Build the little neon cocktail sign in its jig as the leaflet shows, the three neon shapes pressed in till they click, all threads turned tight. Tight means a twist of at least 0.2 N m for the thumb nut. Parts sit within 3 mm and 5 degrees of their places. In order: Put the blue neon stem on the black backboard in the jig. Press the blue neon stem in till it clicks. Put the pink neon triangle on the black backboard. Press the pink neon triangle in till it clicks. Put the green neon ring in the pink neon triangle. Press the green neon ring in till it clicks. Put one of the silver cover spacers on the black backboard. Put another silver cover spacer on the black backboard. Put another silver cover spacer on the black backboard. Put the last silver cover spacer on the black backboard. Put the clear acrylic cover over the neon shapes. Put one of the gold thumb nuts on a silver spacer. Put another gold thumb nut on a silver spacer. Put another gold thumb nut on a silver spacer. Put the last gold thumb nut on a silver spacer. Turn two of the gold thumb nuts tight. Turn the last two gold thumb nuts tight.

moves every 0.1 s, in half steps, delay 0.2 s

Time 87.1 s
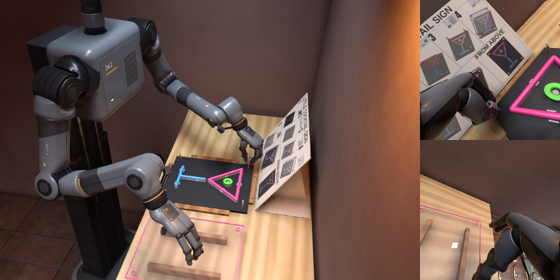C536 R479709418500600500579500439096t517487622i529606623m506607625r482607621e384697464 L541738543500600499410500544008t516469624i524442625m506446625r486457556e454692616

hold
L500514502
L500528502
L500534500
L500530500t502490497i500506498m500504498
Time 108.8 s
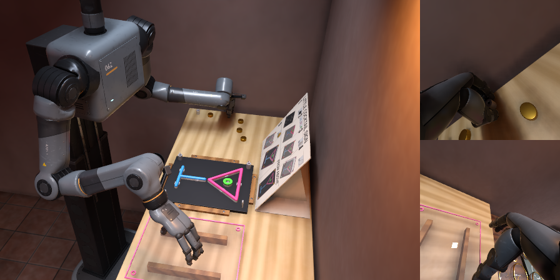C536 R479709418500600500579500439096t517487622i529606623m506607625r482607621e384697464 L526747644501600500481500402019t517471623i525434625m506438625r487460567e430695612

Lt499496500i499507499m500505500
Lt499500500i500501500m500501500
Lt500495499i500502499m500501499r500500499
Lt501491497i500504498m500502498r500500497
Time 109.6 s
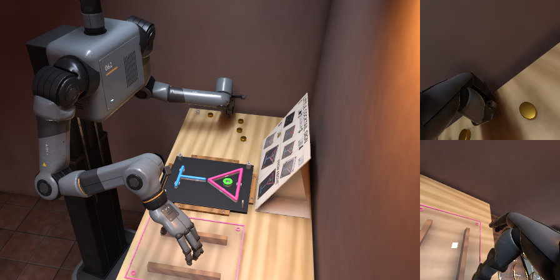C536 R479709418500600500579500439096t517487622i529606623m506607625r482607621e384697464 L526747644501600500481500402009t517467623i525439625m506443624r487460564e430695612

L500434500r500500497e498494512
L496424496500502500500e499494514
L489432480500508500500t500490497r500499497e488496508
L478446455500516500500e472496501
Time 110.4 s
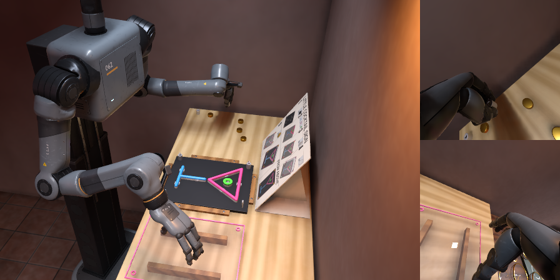C536 R479709418500600500579500439096t517487622i529606623m506607625r482607621e384697464 L521728634501600500470500405009t517467623i525439625m506444624r487459558e424694614

L452504398498538500500r500499499e436478500
L452504398498538500500e444476502
L452504398498538500500e452476506
L454504398498538500500e460476510
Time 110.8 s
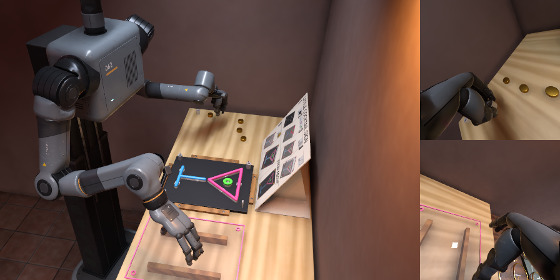C536 R479709418500600500579500439096t517487622i529606623m506607625r482607621e384697464 L511728613500600501445501417009t517467623i525439625m506444624r487458557e410690613

L454502398498538500500e468476511
L452502398498540500500e476480513
L452504400498540500500e484484513
L454504398498538502500e494492510
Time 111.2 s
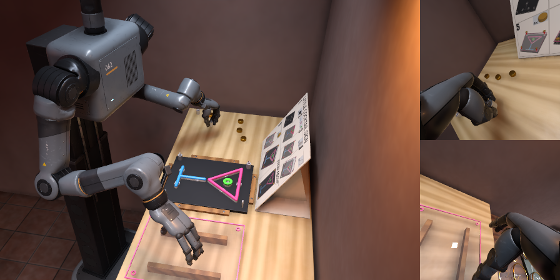C536 R479709418500600500579500439096t517487622i529606623m506607625r482607621e384697464 L501728591500600501424501435009t517467623i525439625m506444624r486457557e401685615

L454504398498538500500e502496508
L454504398498538500500e506502504
L454504398498538500500e512508500
L454504396500538500500e518512493
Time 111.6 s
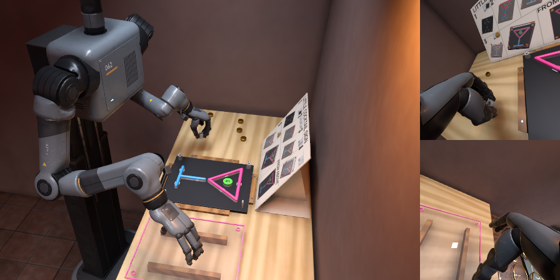C536 R479710418500600500579500439096t517487622i529606623m506607625r482607621e384697464 L489729567500600500407501463009t517467623i525439625m506444624r486457557e399683618

L454504396500540502500e522516487
L454504396498540502500e523520481
L456504398498538500500
L456502398498538500500
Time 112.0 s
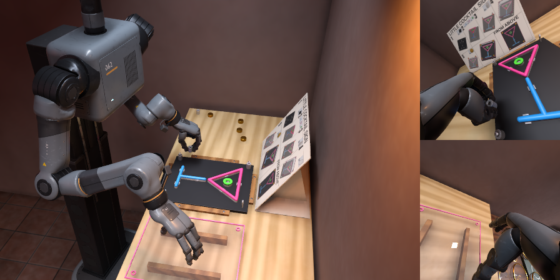C536 R479709418500600500579500439096t517487622i529606623m506607625r482607621e384696464 L480729547500600501401500487009t517467623i525439625m506444624r486457557e402685616

L454502396498538500500
L454504396498538502500
L456504400498538502500e549530464
L458504406498536500500e565530467
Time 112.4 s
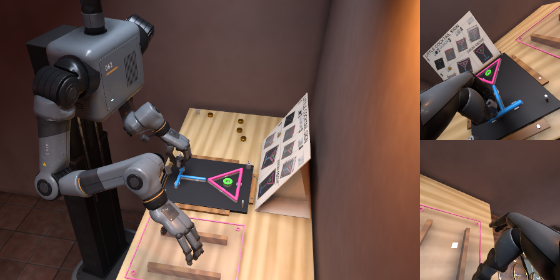C536 R479709418500600500579500439096t517487622i529606623m506607625r482607621e384697464 L471730525501600500401501515009t517467623i525439625m506444624r486457557e407691609

L467510425500530500500e549522468
L476518447500520502500e525512475
L485520469498512502500
hold
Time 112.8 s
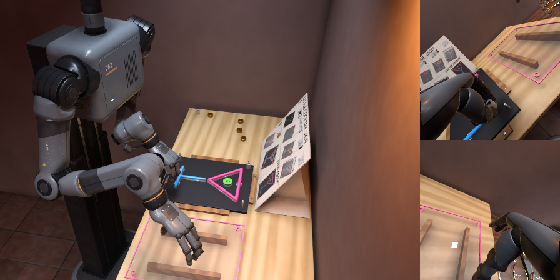C536 R479709418500600500579500439096t517487622i529606623m506607625r482607621e384697464 L462731505501600501408500539009t517467623i525439625m506444624r486457557e417696601

hold
Lt502490497m500503499
hold
hold
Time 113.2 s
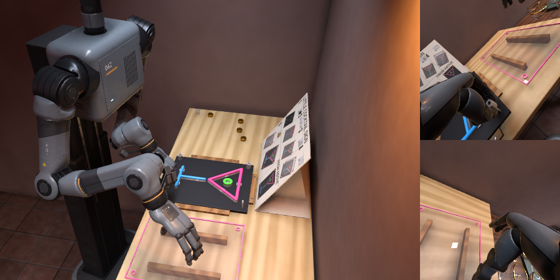C536 R479709418500600500579500439096t517487622i529606623m506607625r482607621e384697464 L460734501500600500410500544009t517467623i525439625m506444624r486457557e418697599

hold
L504506504
L508512508
L506518506
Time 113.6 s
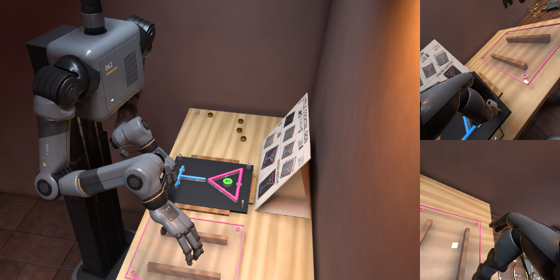C536 R479709418500600500579500439096t517487622i529606623m506607625r482607621e384697464 L460734501500600500410500544009t518467623i525439625m506444624r486457557e418697600

L502522502
hold
L500506500
L500500500
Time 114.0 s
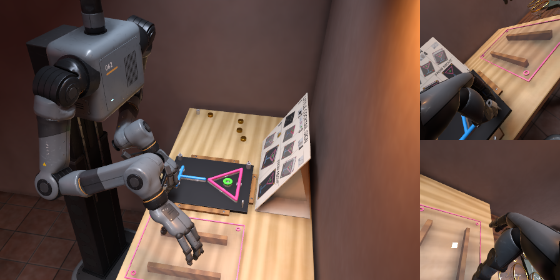C536 R479709418500600500579500439096t517487622i529606623m506607625r482607621e384697464 L461737502500600500410500544009t518467623i525439625m506444624r486457557e419697601

hold
L500502500
L500514500
L500526500
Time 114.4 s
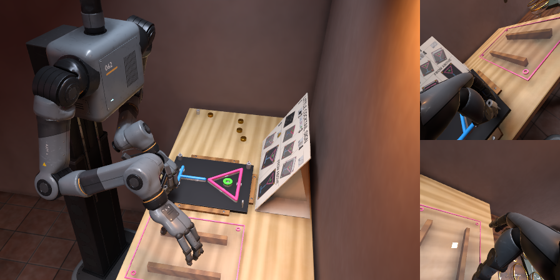C536 R479709418500600500579500439096t517487622i529606623m506607625r482607621e384697464 L461738502500600500410500544009t518467623i525439625m506444624r486457557e419697601

L500532500
L500530500t500493498i500505499m500503499
L500518502t500498500i500502500m500501500
Lt500501500i500499500m500499500
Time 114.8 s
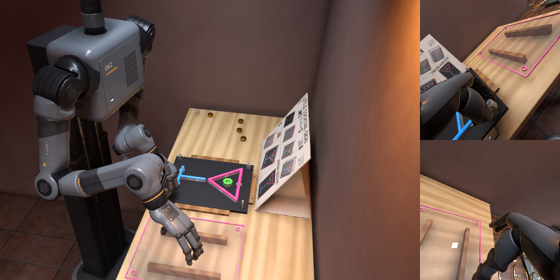C536 R479709418500600500579500439096t517487622i529606623m506607625r482607621e384697464 L461743502500600500410500544009t518467623i525439625m506444624r486457557e419697601

Lt500501500i500498500m500498500
Lt500501500i500497500m500498500
Lt500502500i500497500m500497500
Lt500506500i501493500m500493500r500501502
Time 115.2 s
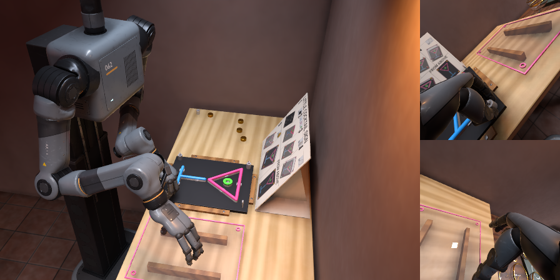C536 R479709418500600500579500439096t517487622i529606623m506607625r482607621e384697464 L461745502500600500410500544012t518469624i525438625m506442625r486457557e420697601

Lt500508500i501490500m500489500r500501505
Lt500506500i501489500r500501505
Li501491500m500494500r500501506
Lm500496500r500501505
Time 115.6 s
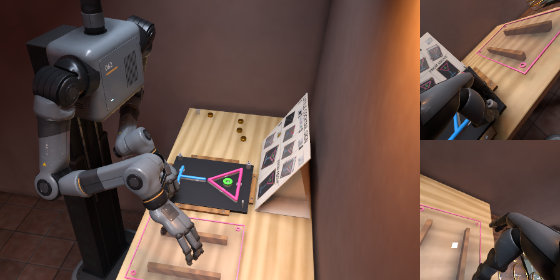C536 R479709418500600500579500439096t517487622i529606623m506607625r482607621e384697464 L461745503500600500410500544023t517474624i525433624m506436624r487458559e420697601

Lt499500500r500501504
Li500499500
L498500498i500501500r500500501
L498500496r500500501
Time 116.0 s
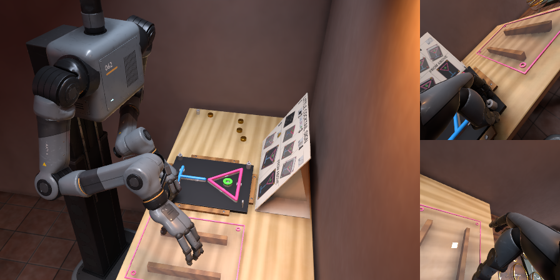C536 R479709418500600500579500439096t517487622i529606623m506607625r482607621e384697464 L461745503500600500410500544033t517477624i526425624m506429624r487460566e420697601

L498500496i500503500
Li500503500m500501500
Li500503500
Li500503500
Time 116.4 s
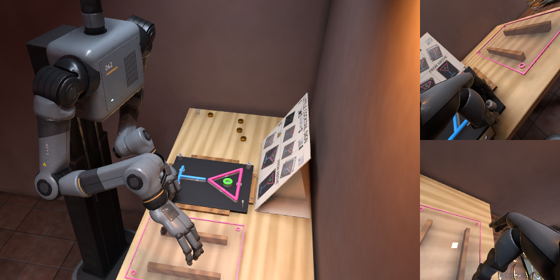C536 R479709418500600500579500439096t517487622i529606623m506607625r482607621e384697464 L460745502500600500410500544032t517476624i526427624m506429624r487460567e419697601

L500496500
L500470500i500501501
L500438502
L503420520500492500500
L506422542502482500500e480492511
